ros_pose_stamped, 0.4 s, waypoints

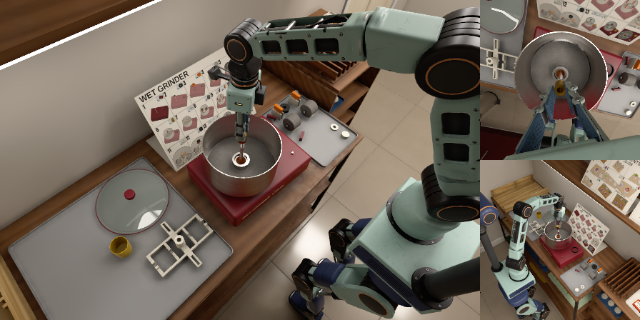R 504 177 290, -2 -1 -100, 52 -85 0, 23. Base. Camera 158 552 926, 37 -40 -84, -69 -72 4
pose: {position: {x: 0.5036, y: 0.1768, z: 0.2897}, orientation: {x: 0.963, y: 0.270, z: -0.011, w: 0.004}}
gripper: {position: 0.0226}
base: {forward: 0.0000, left: 0.0000, turn_left: 0.000}

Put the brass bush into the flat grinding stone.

pose: {position: {x: 0.5031, y: 0.1760, z: 0.2769}, orientation: {x: 0.963, y: 0.270, z: -0.008, w: 0.001}}
gripper: {position: 0.0124}
base: {forward: 0.0000, left: 0.0002, turn_left: 0.000}
